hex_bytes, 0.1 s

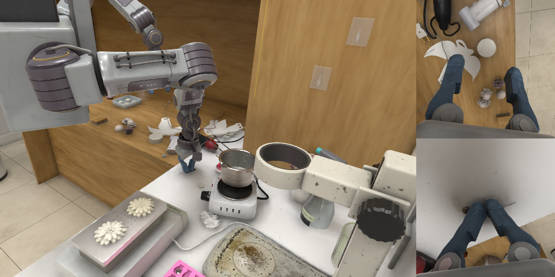R -43 516 740, 0 100 0, -80 0 -60, 0. L -169 322 971, 12 98 -17, -84 0 -55, 50. Base. Camera 530, 2 47 88, 100 -5 0

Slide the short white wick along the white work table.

7F67FF7F3800800800FFF8008008008008008004E3800800800
